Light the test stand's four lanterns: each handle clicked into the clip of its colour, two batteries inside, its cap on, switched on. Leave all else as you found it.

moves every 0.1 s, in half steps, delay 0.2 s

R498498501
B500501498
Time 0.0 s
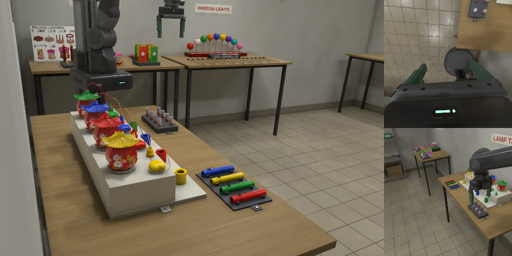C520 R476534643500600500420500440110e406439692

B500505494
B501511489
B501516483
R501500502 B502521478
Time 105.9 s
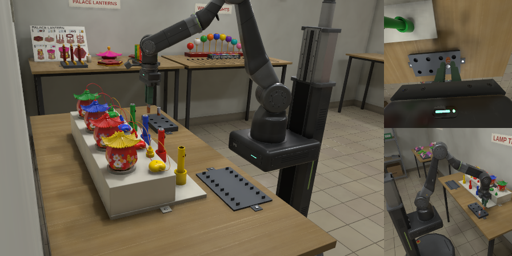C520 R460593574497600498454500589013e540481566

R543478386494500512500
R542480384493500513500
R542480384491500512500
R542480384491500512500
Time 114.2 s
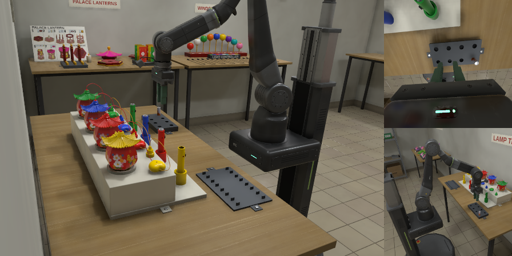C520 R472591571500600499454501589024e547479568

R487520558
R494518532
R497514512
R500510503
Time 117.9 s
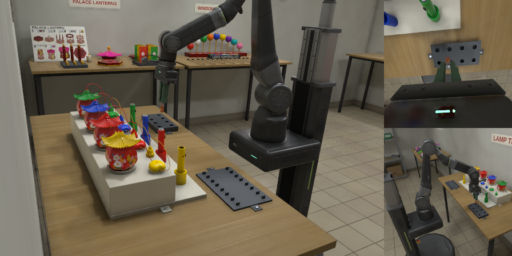C520 R475589560491599496454499589013e554476566

R533480379491500512500
R532482377491500512500
R531480380493500510500
R531480380493500510500
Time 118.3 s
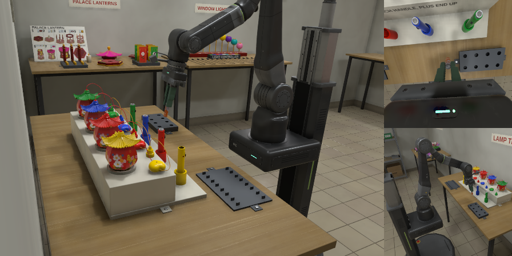C520 R482585534481598491455499589013e564474562

R531480380491500512500
R533480379491498512500
R531480380493498513500
R530480378493500513500
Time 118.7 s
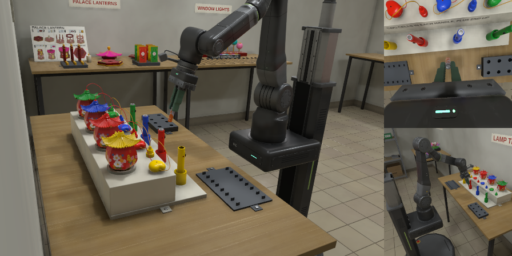C520 R489580504472595486455500589013e569474556

R530482378491500512500
R530480378493500510500
R531480380493500510500
R531482383491500512500
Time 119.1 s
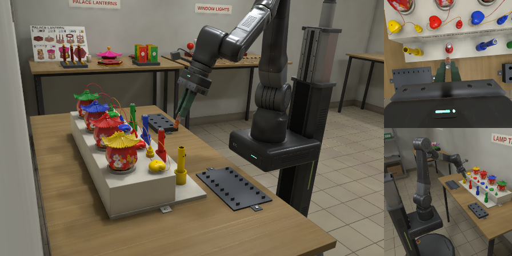C520 R495576478463591482455499589013e570476547

R528486398493498510500
R522494417495498509500
R513502445
R507510470497500502500
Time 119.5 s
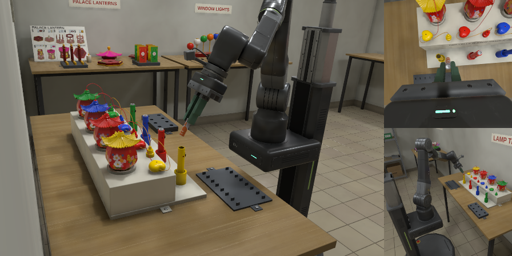C520 R501573457457588478454500589013e570478539

R503510490
R502508499
hold
hold
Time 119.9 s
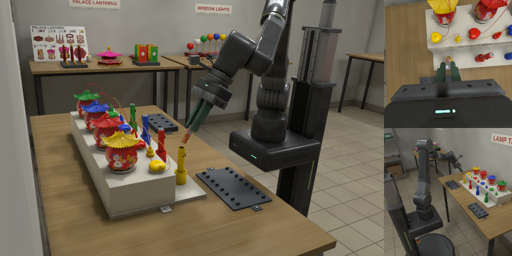C520 R502575451455586477454500589013e570480533

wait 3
R499498506
hold
R499498506
hold
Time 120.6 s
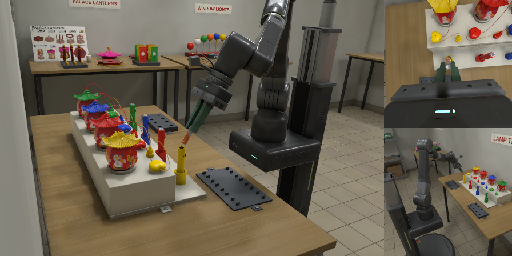C520 R502576451455586477454500589013e570480533

hold
R497504500500500503508
R494508499
R494510499
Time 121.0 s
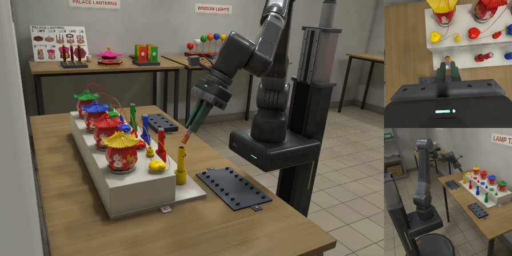C520 R502576451455586477454500589013e569480533

R494506499
R501504502
R504500505502500499508
R500498503507502487500
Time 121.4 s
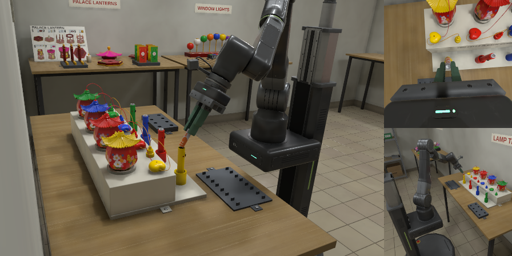C520 R500578451454586477454500589013e569481532

R494496499513502475500
R490498497517500469500
R492498496517500469500
R490500497515500471500
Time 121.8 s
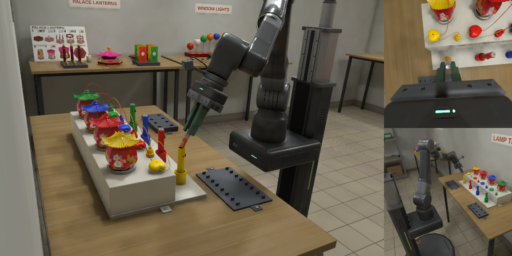C520 R500578450465592483455499589013e565483528

R490500497515500471500
R490502497516498468500
R492504496515498471500
R494502499509500483500
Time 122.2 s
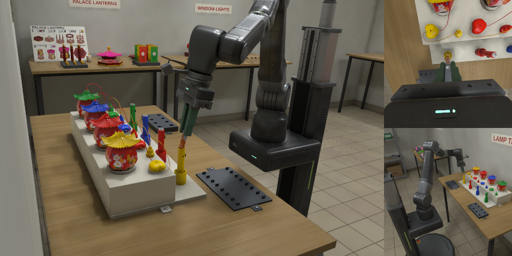C520 R498578449488599495455499589013e557489520

hold
hold
hold
R500510503
